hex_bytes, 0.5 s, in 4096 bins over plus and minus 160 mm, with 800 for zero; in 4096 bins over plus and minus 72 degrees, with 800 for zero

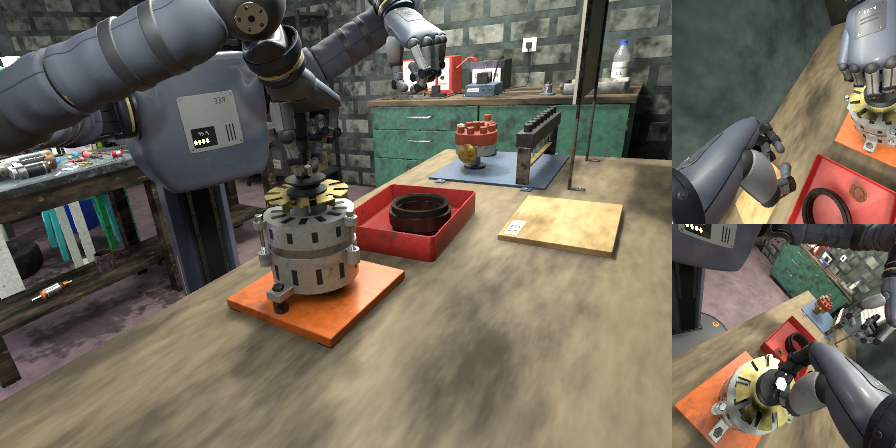R -58 137 573, 0 100 0, 36 0 93, 12, tips 15 33 124, 24 60 125, 6 59 125, -9 40 61, -21 40 55. L 114 72 710, 0 100 -1, -40 1 92, 7, tips 18 -32 107, 18 -63 108, 6 -43 74, -10 -40 66, -21 -39 60. Camera 345, -3 37 93, 100 9 0

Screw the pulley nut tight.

7FE8007FC805804E0EFFF8008008008008008008008008008018007E87F97FE7ED7FF801800800800800EF7800800800800800800800800800800800800800800800
